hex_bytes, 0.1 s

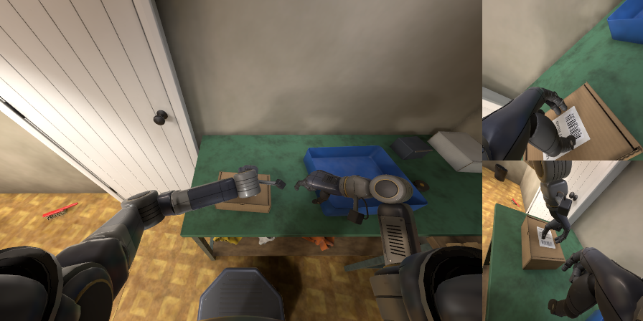R 233 521 277, -13 98 12, -76 -17 63, 38, tips 15 10 124, 15 83 125, 6 44 75, -10 40 66, -21 39 59. L 44 590 363, 1 100 5, -10 5 -99, 47, tips 15 -16 124, 24 -78 125, 6 -78 125, -10 -40 67, -22 -39 60. Base. Head 0 50. Camera 703, 0 77 64, 100 0 0

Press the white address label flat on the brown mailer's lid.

8008008008008008009948008008008008008008008008008008008008008008008127FE84E800800800824800800800800800800800800800800800800800800800800800800800800
